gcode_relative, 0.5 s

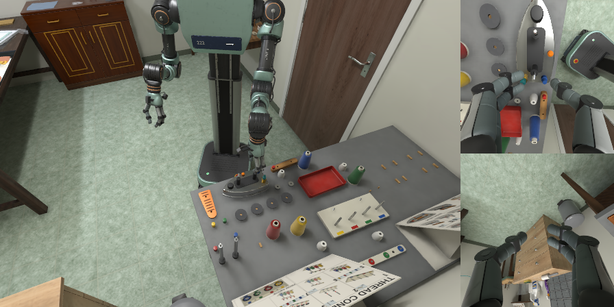R 391 -279 188, 39 -11 -91, 36 93 5, 32, tips 0 -25 145, 12 24 147, -12 24 147. L 564 218 158, 0 0 -100, -88 -48 0, 42, tips 0 30 145, 12 -29 147, -12 -29 147. Base. Camera 1185 195 942, -64 -8 -76, -12 99 0

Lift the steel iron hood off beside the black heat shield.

T1 G91 G1 X-0.4 Y-0.1 Z0.1 A0.0 B0.0 C0.0 S32.3
T2 G91 G1 X15.4 Y-20.7 Z-0.5 A0.0 B0.0 C0.0 S41.8
